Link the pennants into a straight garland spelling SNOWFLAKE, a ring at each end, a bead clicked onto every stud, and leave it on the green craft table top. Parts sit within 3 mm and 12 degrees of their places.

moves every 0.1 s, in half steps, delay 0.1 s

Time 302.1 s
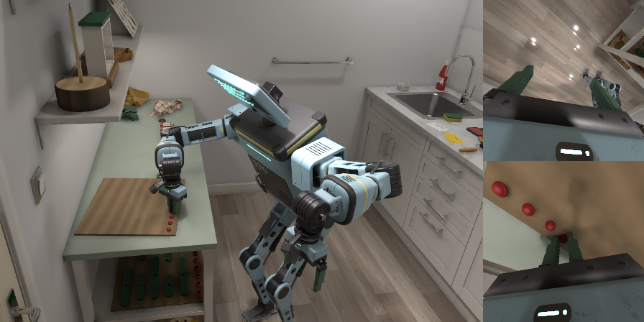C528 R440741587500600500418500557017e428694663 L550695453500600500443500582110e610644501

R497456514500504500500
R491446531500506500500
R482460568500512500500e491476566
R475482599500516500500
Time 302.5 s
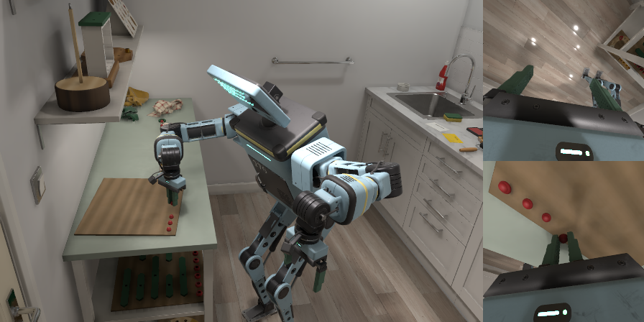C528 R439731592500600500419500559017e427690666 L550695453500600500443500582110e610644501

R470496616500518498500
R470498618500520498500
R468500618502520500500
R469500616502520500500
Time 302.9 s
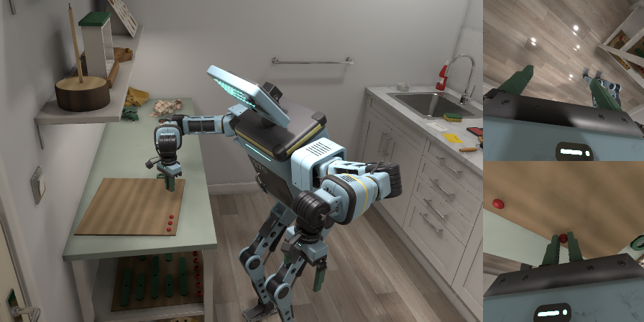C528 R432730616500600499429501570017e427689689 L550694453500600500443500582110e610645501

R470500616502518499500e539480612
R470502618500518498500
R468500618500520500500
R470500618502520500500
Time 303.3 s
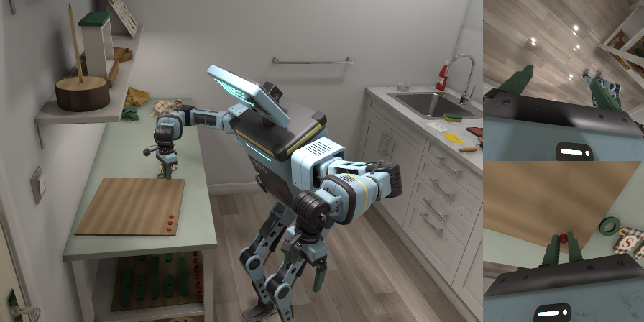C528 R424730641500600500439501579017e435685714 L550694453500600500443500582110e610644501

R470498616502520500500
R470500616500520500500
R470500618500520500500
R468500618502518500500
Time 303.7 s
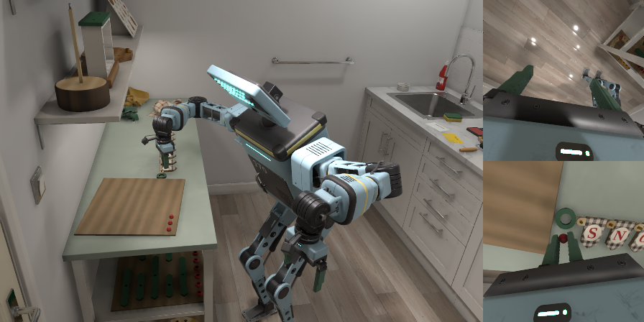C528 R417730666500600500452500588017e449681734 L550695453500600500443500582110e610644501

R468500618502518500500
R470500616500520500500
R470498618500520500500e555482536
R470498618502520500500e549488528
